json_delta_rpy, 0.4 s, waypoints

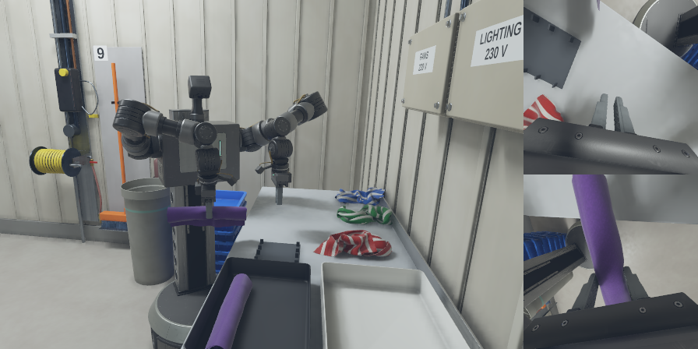R 475 -78 127, -25 7 -97, 92 -28 -26, 44. L 476 204 127, 0 0 -100, -96 29 0, 13. Base. Camera 1575 -395 558, -87 42 -25, 43 90 1

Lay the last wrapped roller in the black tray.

{"right": {"position": {"x": -0.1, "y": -0.1, "z": 0.8}, "grip": 0.35}, "left": {"position": {"x": -0.2, "y": 0.0, "z": 0.1}, "rotation": {"roll": 0.1, "pitch": 0.0, "yaw": 0.0}}, "base": {"forward": 0.0, "left": 0.0, "turn_left": -2.9}}
